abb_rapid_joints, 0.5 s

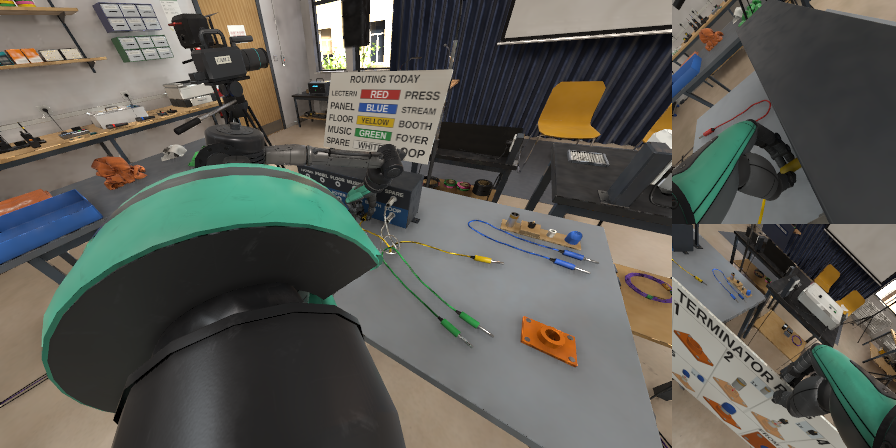R joints 137 45 -123 54 -42 80 141, 582 -330 372, -6 0 -100, 71 70 -4, 0, tips 15 40 125, 21 53 126, 5 51 123, -13 48 122, -27 49 108. L joints 81 96 -90 102 64 -93 132, 328 592 46, 10 -7 -99, 54 -83 12, 9, tips 15 -34 125, 24 -58 125, 7 -58 125, -10 -43 56, -22 -42 50. Torso joints 276. Base. Head 69 37. Camera 72 81 481, 23 74 -63, 93 -36 -9
T_ROB_R: MoveAbsJ [136.9,44.7,-123.1,53.9,-42.4,79.9,141.4], vmax, fine, tool0;
T_ROB_R: g_MoveTo 0.0;
T_ROB_R: Set_thumb [15.3,40.2,124.7];
T_ROB_R: Set_index [20.7,52.8,126.2];
T_ROB_R: Set_middle [4.8,51.2,123.1];
T_ROB_R: Set_ring [-12.7,48.2,122.3];
T_ROB_R: Set_little [-27.2,49.4,108.3];
T_ROB_L: MoveAbsJ [80.6,96.3,-90.4,102.0,63.9,-93.2,132.2], vmax, fine, tool0;
T_ROB_L: g_MoveTo 9.2;
T_ROB_L: Set_thumb [14.6,-33.6,124.6];
T_ROB_L: Set_index [23.7,-57.8,125.4];
T_ROB_L: Set_middle [7.0,-57.7,125.5];
T_ROB_L: Set_ring [-10.0,-42.9,55.6];
T_ROB_L: Set_little [-22.0,-41.9,50.4];
Set_torso [275.7];
Set_base [0.0,0.0,0.0];
Set_head [69.0,37.3];

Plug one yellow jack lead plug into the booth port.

T_ROB_R: MoveAbsJ [136.7,44.3,-123.1,53.4,-42.3,80.0,141.4], vmax, fine, tool0;
T_ROB_R: Set_thumb [15.2,73.1,107.7];
T_ROB_R: Set_index [18.6,29.8,114.7];
T_ROB_R: Set_middle [5.0,43.0,118.3];
T_ROB_R: Set_ring [-11.7,43.9,120.1];
T_ROB_R: Set_little [-27.3,49.4,108.3];
T_ROB_L: MoveAbsJ [80.6,93.4,-89.9,97.4,64.2,-93.4,131.2], vmax, fine, tool0;
T_ROB_L: g_MoveTo 0.0;
T_ROB_L: Set_thumb [17.5,-55.8,116.3];
T_ROB_L: Set_index [22.2,-48.1,122.0];
T_ROB_L: Set_middle [5.8,-46.7,120.4];
T_ROB_L: Set_ring [-10.3,-42.3,55.9];
T_ROB_L: Set_little [-21.5,-41.5,50.7];
Set_head [68.9,37.3];
